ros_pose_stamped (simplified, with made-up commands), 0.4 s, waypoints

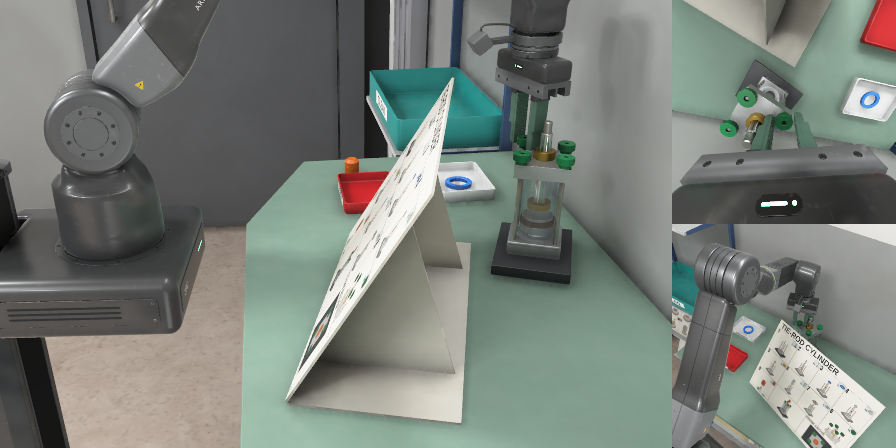R 665 44 178, 0 0 -100, -37 93 0, 28. Base. Camera 373 -956 531, 1 90 -44, 100 -2 -2
pose: {position: {x: 0.6655, y: 0.0442, z: 0.1784}, orientation: {x: -0.188, y: 0.982, z: -0.001, w: 0.001}}
gripper: {position: 0.0285}
base: {forward: 0.0000, left: 0.0000, turn_left: 0.000}

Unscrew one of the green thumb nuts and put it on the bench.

pose: {position: {x: 0.6659, y: 0.0439, z: 0.1781}, orientation: {x: 0.289, y: 0.957, z: -0.001, w: -0.001}}
base: {forward: 0.0001, left: 0.0000, turn_left: 0.000}
